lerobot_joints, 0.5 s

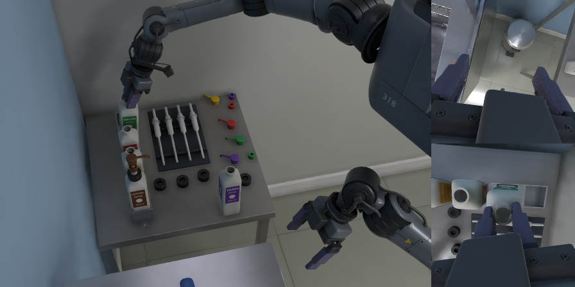R joints -6 68 2 67 -55 -15 65, 406 -719 1010, 34 -14 -93, -16 -98 9, 27. L joints 12 18 -57 131 -1 -100 45, 350 -3 1124, 47 -15 -87, -30 -96 0, 94. Torso joints 626. Base. Camera 864 371 2243, -36 -51 -78, -81 58 0
{"right_j1.pos": -6.2, "right_j2.pos": 68.2, "right_j3.pos": 2.3, "right_j4.pos": 66.6, "right_j5.pos": -55.0, "right_j6.pos": -15.3, "right_j7.pos": 64.8, "right_grip.pos": 28, "left_j1.pos": 11.6, "left_j2.pos": 18.5, "left_j3.pos": -57.1, "left_j4.pos": 131.5, "left_j5.pos": -1.5, "left_j6.pos": -99.8, "left_j7.pos": 44.9, "left_grip.pos": 100, "t1.pos": 626.4, "forward.pos": 0.0, "left.pos": 0.0, "turn_left.pos": 0.0}

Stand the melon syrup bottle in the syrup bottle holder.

{"right_j1.pos": 14.3, "right_j2.pos": 64.0, "right_j3.pos": -9.3, "right_j4.pos": 46.6, "right_j5.pos": -60.3, "right_j6.pos": -12.8, "right_j7.pos": 53.4, "right_grip.pos": 0, "left_j1.pos": 11.6, "left_j2.pos": 18.5, "left_j3.pos": -57.0, "left_j4.pos": 131.5, "left_j5.pos": -1.5, "left_j6.pos": -99.8, "left_j7.pos": 44.9, "left_grip.pos": 100, "t1.pos": 626.4, "forward.pos": 0.0, "left.pos": 0.2, "turn_left.pos": 0.0}
